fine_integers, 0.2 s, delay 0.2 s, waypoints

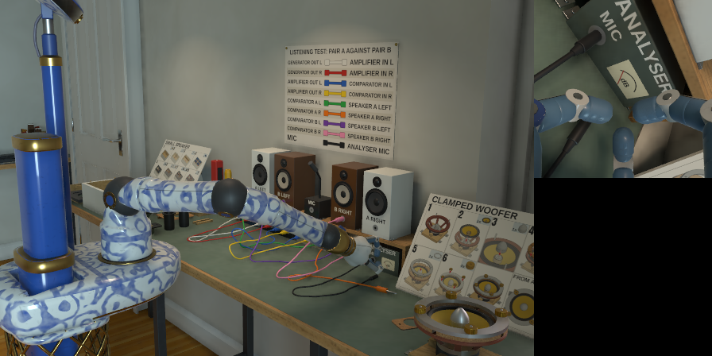R 698 -372 57, 88 0 -48, 24 -87 44, 20, tips 0 -18 132, 15 9 132, -15 9 133. Base. Camera -592 -1392 642, 63 75 -20, 77 -64 0
69802,-37171,5707,24152,6437,14267,1951,0,-1803,13224,1511,868,13218,-1530,912,13284,0,0,0

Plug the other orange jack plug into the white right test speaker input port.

69841,-37163,5770,24240,6485,14161,1955,0,-1868,13320,1540,875,13235,-1514,913,13288,-101,-2015,-1
